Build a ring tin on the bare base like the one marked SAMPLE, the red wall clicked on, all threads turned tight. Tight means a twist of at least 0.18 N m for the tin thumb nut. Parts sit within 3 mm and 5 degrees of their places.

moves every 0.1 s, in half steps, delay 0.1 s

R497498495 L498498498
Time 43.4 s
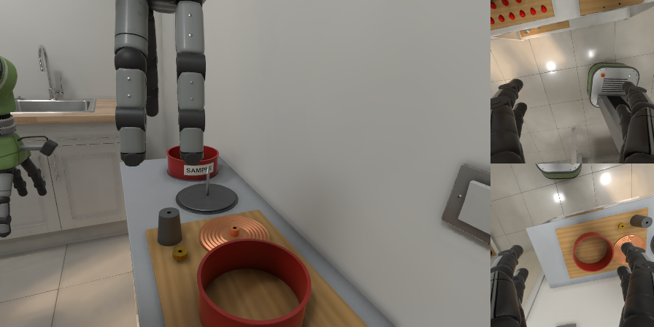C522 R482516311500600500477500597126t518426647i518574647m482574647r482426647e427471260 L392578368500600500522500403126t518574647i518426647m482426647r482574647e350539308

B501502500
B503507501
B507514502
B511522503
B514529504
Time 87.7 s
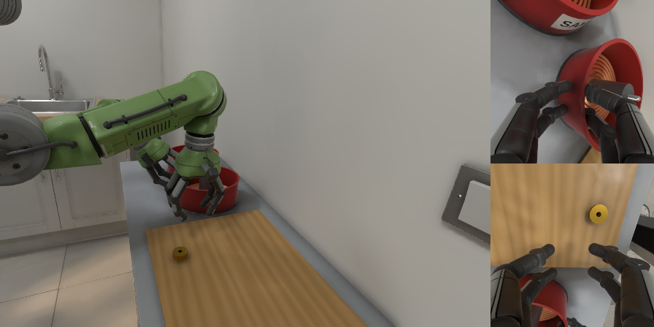C522 R475584385494600502417496444044t519470646i518530647m482530646r482470646e417535339 L455592441558578522581443488004t518513646i518493646m482487645r482506646e345561411

R466520435500436492500
R478522460499464496500
R490520481498486500500
hold
hold
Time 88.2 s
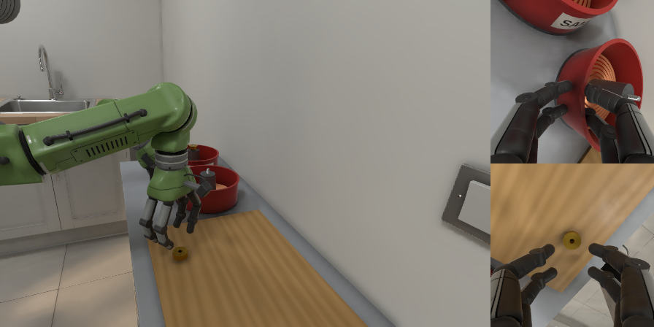C522 R468589371500600500452500412044t519470646i518530647m482530646r482470646e404537329 L455592441558578522581443488004t518513646i518493646m482487645r482506646e345561411

hold
hold
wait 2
R498500502 L502498498
hold
hold
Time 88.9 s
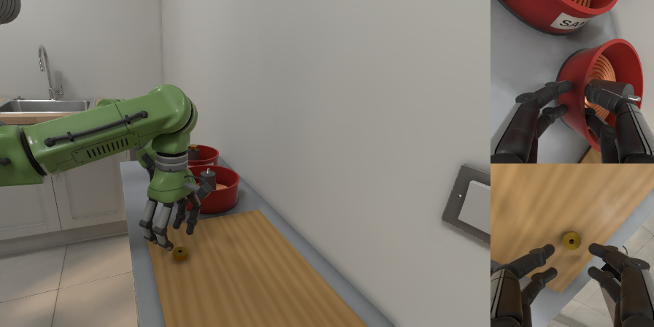C522 R468590371499600500452500412044t519470646i518530647m482530646r482470646e404537329 L455592441558578522581443488004t518513646i518493646m482487645r482506646e346561411

hold
R500510498500500498500
R500522498
R498532500
R498536500 Lt501488495r499482490
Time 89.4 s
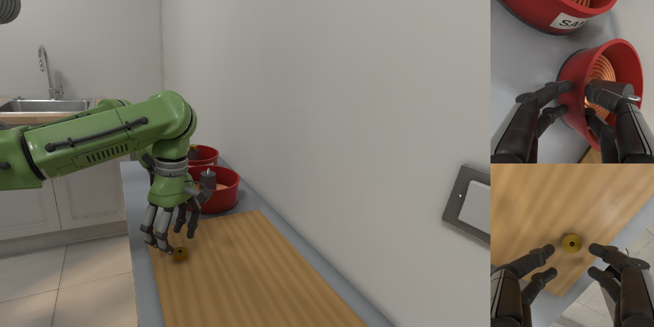C522 R468593371500600500452500412044t519470646i518530647m482530646r482470646e404538329 L455592441558578522581443488004t518513646i518493646m482487645r482506646e346561411

R498532498
R498522498
hold
hold
R498498500
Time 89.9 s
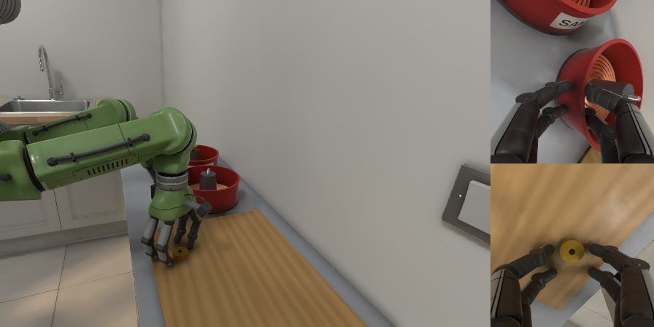C522 R468599371500600500452500412044t519470646i518530647m482530646r482470646e404541329 L455592441558578522581443488004t518514646i518493646m482487645r482506646e346561411

hold
Rt500502500i500497500m500497500r500502500
Rt500508500i500492500m500492500r500508500
Rt500512500i500488500m500488500r500512500
Rt500505500i500496500m500496500r500505500
Rt500504499i500493498m500493498r500507498
Rt500509496i500485494m500487495r500512495
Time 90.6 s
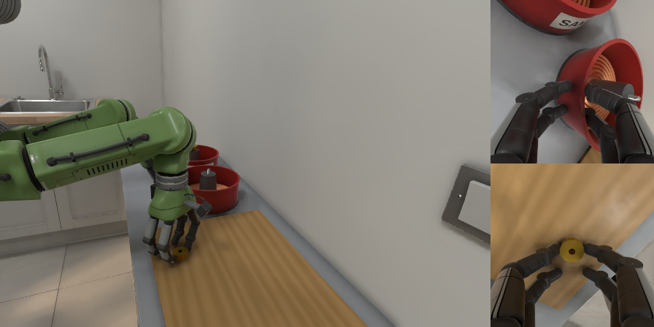C522 R468599371500600500452500412029t519478647i518523647m482521647r482479646e404541329 L455592441558578522581443488004t518514646i518493646m482487645r482506646e346561411

Rt500515494i500477491m500479491r500520492
Rm500483493
R498496498t500516495i500477492m500488496r500512496
R498486500
R499472504500498500500
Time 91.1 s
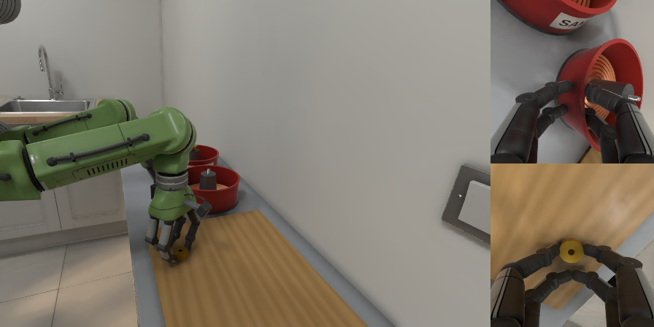C522 R468599371500600500452500412025t519479646i518520646m482506640r482494641e404541329 L455592441558578522581443488004t518514646i518493646m482487645r482506646e346561411

R500452518500490500500i500477491
R502438535500480500500
R506444555500454500500
R508458572500428500500
R509468586500414500500
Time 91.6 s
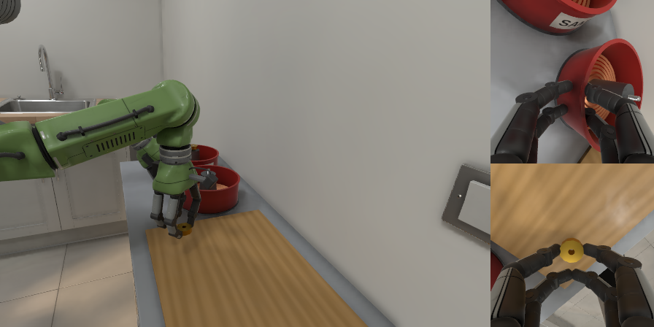C522 R469587378500600500468500405025t519479646i518521646m482505641r482493641e408535333 L455592441558578522581443488004t518514646i518493646m482487645r482506646e346561411

R509472594500412500500
R511476597502414500500
R510476599502414498500
R510476599502412498500
R511476597502412500500
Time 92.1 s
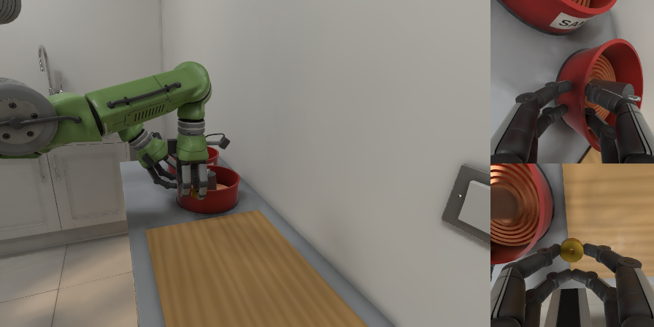C522 R472580404500600500546500411025t519479646i518521646m482505641r482493641e418526349 L455592441558578522581443488004t518514646i518493646m482487645r482506646e346561411

R511476597502416500500
R512478591502422498500
R509482568504438499500e523476550 Le496498499
R505488542504460499500
R502494519502480498500
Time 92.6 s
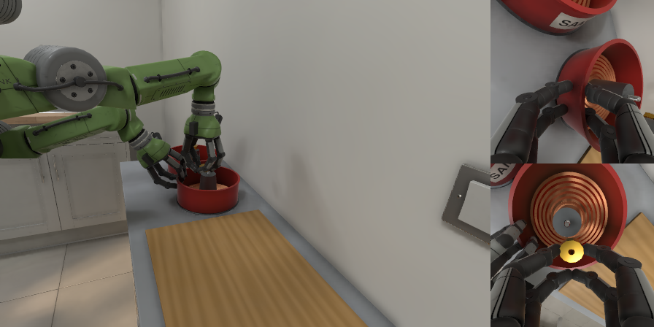C522 R475575428499600500593500464025t519479646i518521646m482505641r482493641e427515367 L455592441558578522581443488004t518514646i518493646m482487645r482506646e345561411

R499496504
hold
hold
hold
hold
hold
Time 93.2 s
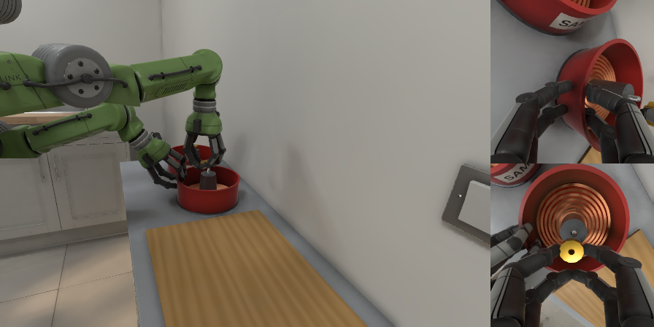C522 R475574431500600500596500473025t519479646i518521646m482505641r482493641e428514369 L455592441558578522581443488004t518514646i518493646m482487645r482506646e345561411

R499500496
hold
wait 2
R503498505500500502500t500516493
R508500512
R509504514e514502518 Le496498499
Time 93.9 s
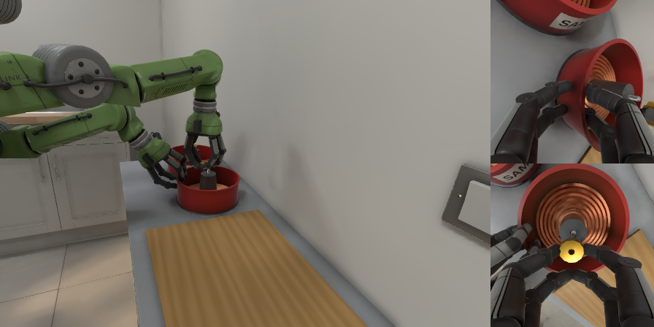C522 R475574431499600500596501473025t519479646i518521646m482505641r482493641e429514369 L455592441558578522581443488004t518514646i518493646m482487645r482506646e345561411

R506510512e511510515
R503510507502500500500e508510508 Li500523486r500483491e498502500
R500510502
R498506498
hold
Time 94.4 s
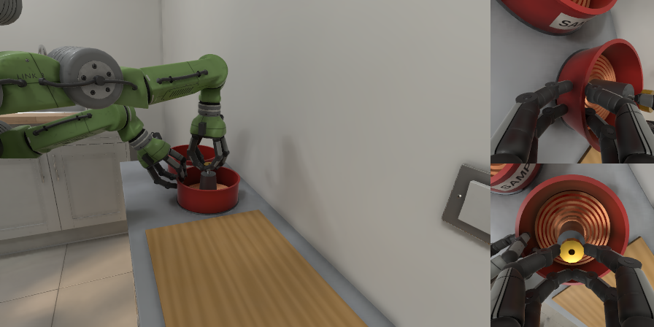C522 R477577434498600500596502473025t519479646i518521646m482505641r482493641e431515372 L455592441558578522581443488004t518514646i518493646m482487645r482506646e345561411

hold
hold
R498504498
R498510498500504498500
R494508499500524498500
R492502500500548500500
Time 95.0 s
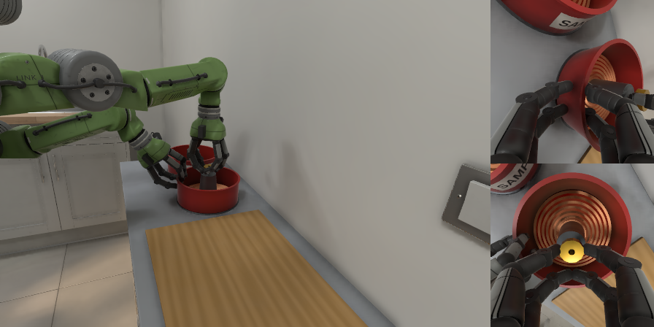C522 R477579434499600500596501472025t519479646i518521646m482505641r482493641e431516372 L455592441558578522581443488004t518514646i518494645m482487645r482506646e345561411

R489498504500576500500
R488498506500598500500
R488500509500608500500
R491500512500612500500
R495498513500612500500
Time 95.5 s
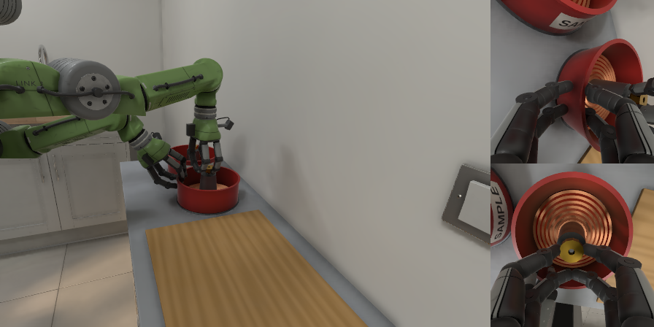C522 R474579436500600501553501415025t519479646i518520646m482505641r482493641e429520373 L455592441558578522581443488004t518514646i518494645m482487645r482506646e346561411

R497498514500612500500
R501498513500610500500
R504500511500610500500
R508500510500612500500
R510498509500612500500
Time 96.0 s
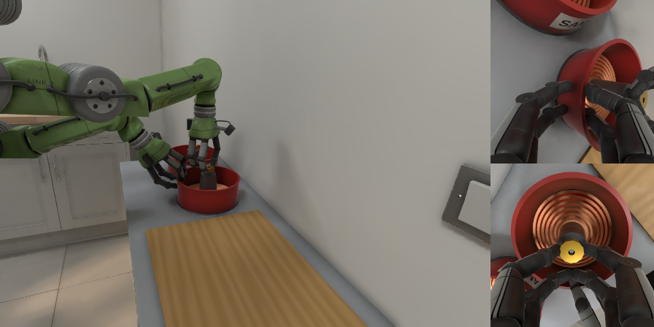C522 R474579440500600500455500411025t519480646i518520646m482505641r482493641e430522376 L455592441558578522581443488004t518514646i518494645m482487645r482506646e346561411

R513498507500612498500
R514500503500612498500
R515498499500610498500
R515498497502610500500
R516498493502612500500
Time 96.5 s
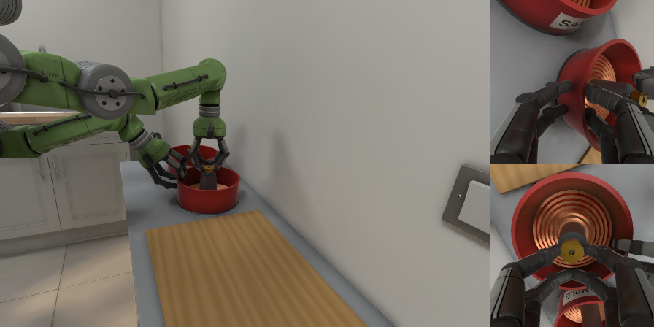C522 R478579442501600499400501493025t519480646i518521646m482505641r482493641e433521379 L455592441559578522581443488004t518514646i518494645m482487645r482506646e345561411

R514498491500612500500
R511498488500610500500
R509498486500610498500
R508500483500610500500
R504498482500612500500
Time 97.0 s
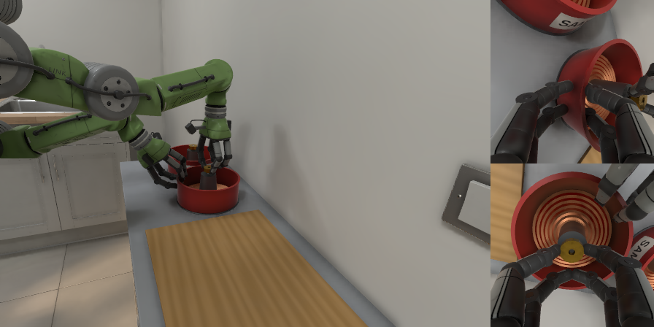C522 R482579441500600500442501582025t519480646i518521646m482505641r482493641e435521379 L455592441558578522581443488004t518514646i518494645m482487645r482506646e345561411

R500498482500612500500
R498498481500610500500
R494498480500610500500
R492498482500610500500
R489500485500610500500
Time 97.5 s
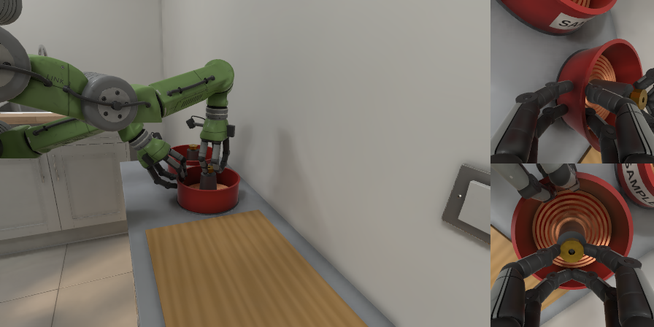C522 R482579436500600500540501592025t519480646i518521646m482505641r482493641e435526376 L455592441558578522581443488004t518514646i518494645m482487645r482506646e345561411

R487498487500608500500
R488498489500590500500
R489500493500564500500
R493498494500534500500
R497498497500512500500
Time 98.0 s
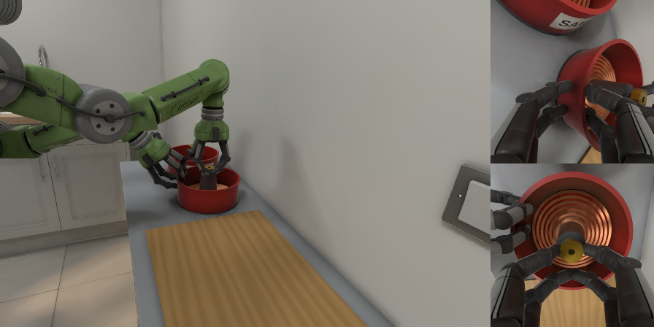C522 R479579434500600500596500530025t519480646i518520646m482505641r482493641e433531374 L455592441559578522581443488004t518514646i518494645m482487645r482506646e345561411

hold
hold
R498498498500494500500t500512496i500482494m500495498r500505498
R500498498500484500500t500504499i500494498m500498499r500502499
R504498499500460500500t500499500i500501500m500501500r500499500
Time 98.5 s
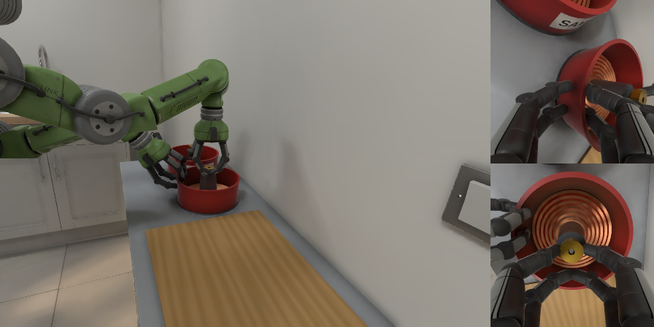C522 R479579434500600500597500526025t519479646i518520646m482505641r482493642e433531374 L455592441558578522581443488004t518514646i518494645m482487645r482506646e345561411

R506498501500434500500t500499500i500501500r500499500
R509498504500410500500t500499500i500501500m500502500r500498500
R510498509500392500500t500498500i500501500m500502500r500498500
R508498512500384500500t500496499i500503499m500504500r500496500
R505498513502380500500
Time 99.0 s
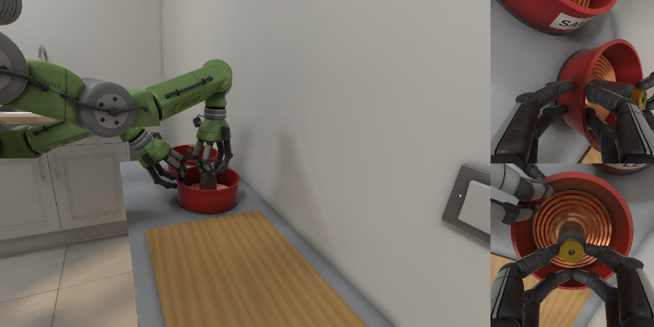C522 R482579436500600499560501580030t519477646i518523646m482507642r482491642e434527376 L455592441558578522581443488004t518514646i518494645m482487645r482506646e345561411

R501496515502380500500t500498500i500502500m500512503r500489503
R497498514500382498500t500500501i500502501m500513504r500488504
R493498513500382498500m500513504r500488504
R489498512500382500500m500509502r500492502
R487498511500380500500m500505501
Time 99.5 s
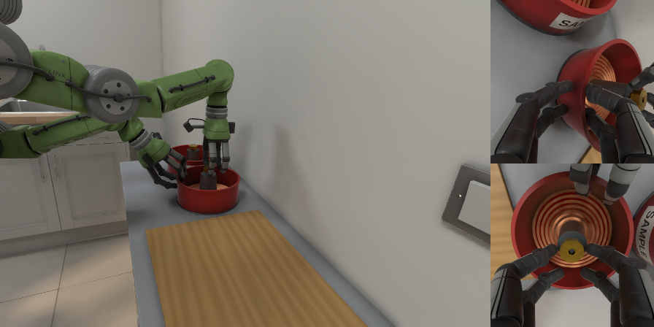C522 R482579440500600499456501590036t519474646i518526647m482521645r482479645e435522379 L455592441558578522581443488004t518514646i518494645m482487645r482506646e345561411

R486498507500380500500m500503501
R483498502500382500500
R479496501502382500500
R480498498500382500500
R481498494500382500500
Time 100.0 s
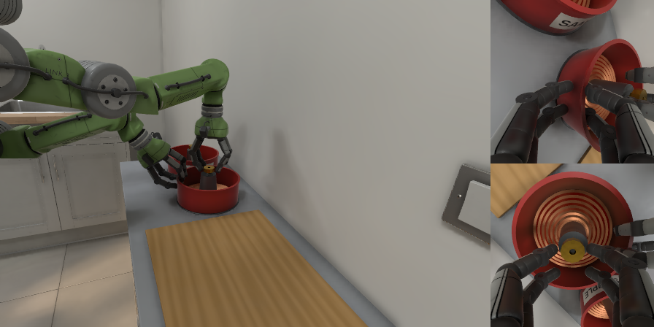C522 R478579443500600500400500502037t519474646i518527647m482526647r482475646e433520379 L455592441558578522581443488004t518514646i518494645m482487645r482506646e345561411

R482498488500382500500
R485498484500382500500
R487500483500380500500
R490498481500380500500
R494498480500382500500
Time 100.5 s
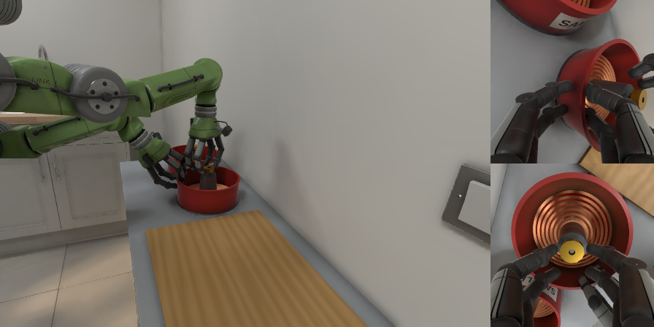C522 R474579440500600500453500412036t519474646i518527647m482526647r482475646e430522377 L455592441558578522581443488004t518514646i518494645m482487645r482506646e345561411

R498498481500382500500e499486487 Le498498500
R502498480500382500500
R506498481500382500500
R508500483500382500500
R511498486500382500500
